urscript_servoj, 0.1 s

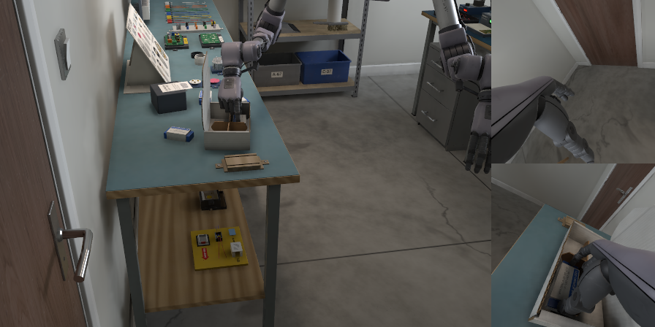R joints -19 20 117 27 -61 -3, 379 -308 38, -3 10 -99, 98 22 0, 47, tips 14 4 125, 24 88 126, 5 45 63, -12 42 56, -28 40 51. L joints 23 23 87 24 -73 -1, 593 425 146, 0 0 -100, -100 0 0, 96, tips 15 12 123, 26 -105 124, 5 -106 125, -16 -106 122, -40 -102 103. Torso joints 523. Base. Camera 1836 276 771, -81 -31 -51, -36 93 0
servoj([-0.3234, 0.3576, 2.0440, 0.4754, -1.0560, -0.0480]) # right
rq_move(129) # right
set_thumb([0.014, 0.004, 0.125]) # right
set_index([0.024, 0.088, 0.126]) # right
set_middle([0.005, 0.045, 0.063]) # right
set_ring([-0.012, 0.042, 0.056]) # right
set_little([-0.028, 0.040, 0.051]) # right
servoj([0.3936, 0.4048, 1.5159, 0.4110, -1.2681, -0.0225]) # left
rq_move(0) # left
set_thumb([0.015, 0.012, 0.123]) # left
set_index([0.026, -0.105, 0.124]) # left
set_middle([0.005, -0.106, 0.125]) # left
set_ring([-0.016, -0.106, 0.122]) # left
set_little([-0.040, -0.102, 0.103]) # left
set_torso([0.523])
set_base([0.000, 0.000, 0.0000])

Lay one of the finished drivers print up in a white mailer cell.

servoj([-0.3258, 0.3659, 2.0589, 0.4772, -1.0631, -0.0372]) # right
rq_move(170) # right
set_thumb([0.015, 0.006, 0.125]) # right
set_index([0.024, 0.087, 0.126]) # right
set_middle([0.005, 0.044, 0.071]) # right
set_ring([-0.012, 0.041, 0.061]) # right
set_little([-0.027, 0.038, 0.057]) # right
set_base([0.000, 0.000, -0.0001])
